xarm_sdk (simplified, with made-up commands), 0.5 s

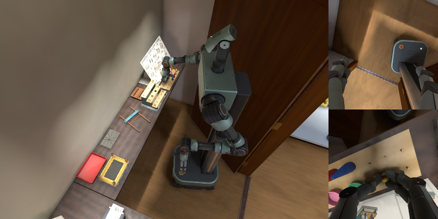R 353 -533 38, 0 0 -100, 62 78 0, 5, tips 0 -11 145, 12 11 147, -12 11 146. L 186 281 73, 0 9 -100, 3 -100 -9, 126, tips 0 75 145, 12 -74 147, -12 -74 147. Base. Camera 292 873 1513, 3 -59 -81, -100 -7 1
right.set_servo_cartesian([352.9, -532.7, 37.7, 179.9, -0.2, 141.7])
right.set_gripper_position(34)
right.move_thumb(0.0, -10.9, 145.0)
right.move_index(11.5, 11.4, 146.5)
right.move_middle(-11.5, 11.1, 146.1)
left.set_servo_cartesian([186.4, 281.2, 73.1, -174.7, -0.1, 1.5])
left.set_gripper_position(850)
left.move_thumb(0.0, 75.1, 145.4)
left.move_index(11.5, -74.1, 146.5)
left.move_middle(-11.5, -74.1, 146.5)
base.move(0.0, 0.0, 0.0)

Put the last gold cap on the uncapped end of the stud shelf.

right.set_servo_cartesian([363.2, -500.9, 104.2, 179.9, -0.1, 143.6])
right.set_gripper_position(0)
right.move_thumb(0.0, -5.0, 142.2)
right.move_index(11.5, 4.7, 144.3)
right.move_middle(-11.5, 6.4, 144.5)
left.set_servo_cartesian([186.1, 281.0, 73.2, -174.8, -0.1, 1.5])
base.move(0.0, -0.1, 0.0)
